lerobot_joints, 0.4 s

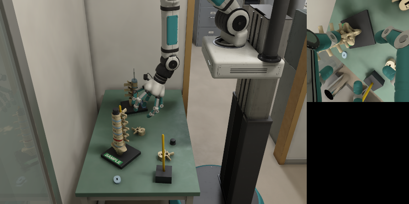R joints -18 40 142 -1 -31 -138, 450 131 979, 47 16 -87, -83 43 -37, 93, tips 0 -55 147, 52 -17 147, 32 44 147, -32 44 147, -52 -17 147. Torso joints 888. Base. Camera 396 1250 1679, 1 -86 -51, -100 -1 0
{"j1.pos": -18.1, "j2.pos": 39.6, "j3.pos": 141.7, "j4.pos": -0.8, "j5.pos": -31.1, "j6.pos": -137.8, "grip.pos": 59, "thumb_x.pos": 0.0, "thumb_y.pos": -54.7, "thumb_z.pos": 146.8, "index_x.pos": 51.9, "index_y.pos": -17.0, "index_z.pos": 147.0, "middle_x.pos": 31.9, "middle_y.pos": 44.1, "middle_z.pos": 146.7, "ring_x.pos": -31.8, "ring_y.pos": 44.3, "ring_z.pos": 146.7, "little_x.pos": -52.4, "little_y.pos": -16.8, "little_z.pos": 147.0, "t1.pos": 888.2, "forward.pos": 0.0, "left.pos": 0.0, "turn_left.pos": 0.0}

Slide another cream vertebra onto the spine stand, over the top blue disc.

{"j1.pos": -29.3, "j2.pos": 47.3, "j3.pos": 133.9, "j4.pos": -2.0, "j5.pos": -16.0, "j6.pos": -155.3, "grip.pos": 59, "thumb_x.pos": 0.0, "thumb_y.pos": -54.5, "thumb_z.pos": 146.8, "index_x.pos": 52.2, "index_y.pos": -17.2, "index_z.pos": 147.0, "middle_x.pos": 32.1, "middle_y.pos": 44.5, "middle_z.pos": 146.7, "ring_x.pos": -31.9, "ring_y.pos": 44.6, "ring_z.pos": 146.8, "little_x.pos": -52.0, "little_y.pos": -16.6, "little_z.pos": 147.0, "t1.pos": 888.2, "forward.pos": -0.2, "left.pos": -0.2, "turn_left.pos": 0.0}
